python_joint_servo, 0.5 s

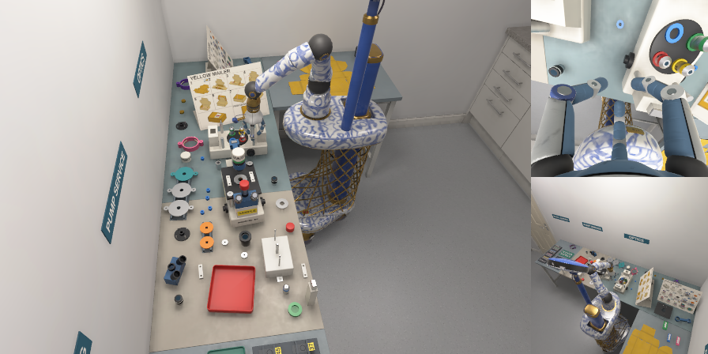R joints -78 32 -65 124 39 47 91, 397 147 987, 2 -1 -100, -21 -98 1, 38, tips 0 -27 146, 23 14 146, -23 13 147. Torso joints 593. Base. Camera 495 1402 2093, -8 -66 -75, -99 12 0
arm.servo_j([-1.366, 0.554, -1.134, 2.166, 0.677, 0.826, 1.589])
arm.gripper.move(0.038)
arm.move_thumb(0.000, -0.027, 0.146)
arm.move_index(0.023, 0.014, 0.146)
arm.move_middle(-0.023, 0.013, 0.147)
torso.move(0.593)
base.move(0.000, 0.000, 0.000)

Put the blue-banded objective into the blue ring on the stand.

arm.servo_j([-1.453, 0.438, -0.934, 2.193, 0.518, 0.744, 1.085])
